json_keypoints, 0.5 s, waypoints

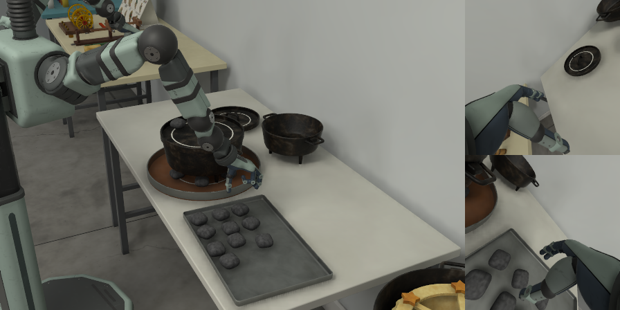R 422 -503 870, 0 0 -100, 94 -34 0, 68, tips 12 -1 104, 20 79 105, 5 79 105, -8 34 56. L 570 322 1051, 1 0 -100, -100 0 -1, 81, tips 12 10 103, 20 -88 105, 5 -90 106, -9 -34 55. Base. Camera -461 -1524 1675, 57 68 -46, 77 -64 0
{"right": {"points": [422.2, -502.9, 990.3, 380.5, -488.3, 870.4, 463.2, -517.9, 870.3], "thumb": [12.3, -1.3, 104.4], "index": [20.1, 79.0, 105.2], "middle": [5.1, 79.3, 105.1], "ring": [-8.1, 33.8, 55.7]}, "left": {"points": [569.4, 321.0, 1171.4, 520.0, 321.6, 1051.1, 620.6, 321.4, 1051.8], "thumb": [12.3, 10.1, 103.2], "index": [20.1, -87.5, 104.9], "middle": [5.4, -89.6, 105.5], "ring": [-8.7, -34.1, 55.4]}, "base": [0.0, 0.0, 0.000]}

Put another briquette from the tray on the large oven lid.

{"right": {"points": [402.2, -623.0, 918.1, 364.2, -601.2, 798.1, 439.4, -646.2, 798.1], "thumb": [12.3, 0.7, 104.4], "index": [20.1, 77.1, 105.2], "middle": [5.5, 78.7, 105.1], "ring": [-8.1, 33.8, 55.8]}, "left": {"points": [569.4, 321.3, 1171.4, 520.0, 321.8, 1051.0, 620.6, 321.7, 1051.7], "thumb": [12.4, 10.2, 103.2], "index": [20.6, -88.7, 104.8], "middle": [5.3, -89.2, 105.4], "ring": [-8.7, -34.1, 55.0]}}
